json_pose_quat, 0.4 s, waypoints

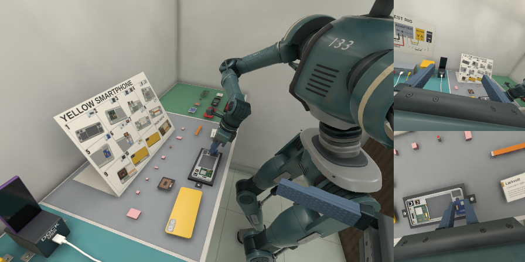R 347 -82 44, 33 -9 -94, -26 -96 0, 22. L 334 427 369, 86 -50 -7, -50 -86 5, 110. Base. Camera 412 519 546, 1 -82 -58, -100 -5 6
{"right": {"position": [0.347, -0.082, 0.044], "rotation": [0.025, 0.976, -0.130, 0.171], "gripper": 0.022}, "left": {"position": [0.334, 0.427, 0.369], "rotation": [0.193, 0.711, -0.174, 0.654], "gripper": 0.110}, "base": [0.000, 0.000, 0.000]}

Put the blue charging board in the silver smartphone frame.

{"right": {"position": [0.343, -0.076, 0.037], "rotation": [0.025, 0.976, -0.130, 0.170], "gripper": 0.020}}
